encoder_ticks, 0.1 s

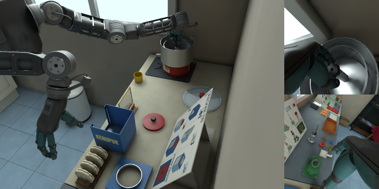R joints 109 -9 -113 52 -88 97 -54, 629 29 395, 5 11 -99, 35 -93 -8, 96, tips 15 -12 123, 21 106 124, 4 106 125, -13 107 122. L joints 17 53 41 47 -14 -101 93, 211 878 199, 1 0 -100, 91 -41 1, 43, tips 15 -18 124, 23 -75 126, 6 -75 125, -10 -41 66. Torso joints 425. Camera 1111 -12 920, -62 41 -67, 60 79 -7
3283,1947,758,2638,1045,3153,1437,96,15,-12,123,21,106,124,4,106,125,-13,107,122,2246,2650,2511,2584,1886,895,3103,43,15,-18,124,23,-75,126,6,-75,125,-10,-41,66,425

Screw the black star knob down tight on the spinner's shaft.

3284,1948,759,2638,1046,3154,1436,96,15,-12,123,21,106,124,4,106,125,-13,107,122,2317,2678,2464,2496,1876,882,3170,43,15,-18,124,24,-75,126,6,-75,125,-10,-41,65,424
